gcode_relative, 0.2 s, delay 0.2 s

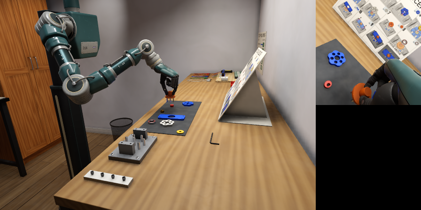R 559 -32 97, -1 0 -100, 97 23 -1, 6, tips 15 31 124, 16 60 126, 7 44 64, -10 41 57, -21 40 52. Base. Camera 832 -896 318, -35 89 -30, 94 35 -6

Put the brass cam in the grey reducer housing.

G91 G1 X13.3 Y4.3 Z-23.6 A0.0 B0.0 C0.0 S0.0
